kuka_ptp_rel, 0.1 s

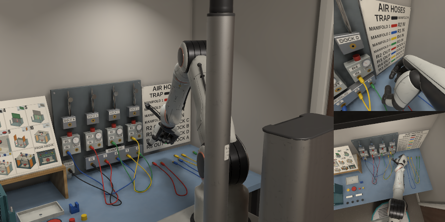R joints 25 36 100 30 -7 26, 763 -293 123, 53 23 -82, 40 -92 0, 13, tips 24 43 155, 24 91 157, 9 62 105, -14 57 94, -30 56 84. Torso joints 579. Base. Camera -507 652 689, 75 -61 -25, -63 -77 -1

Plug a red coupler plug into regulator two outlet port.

PTP_REL {A1 0.39, A2 1.90, A3 -0.64, A4 -4.13, A5 -1.30, A6 4.55}
GRIP(13.1)
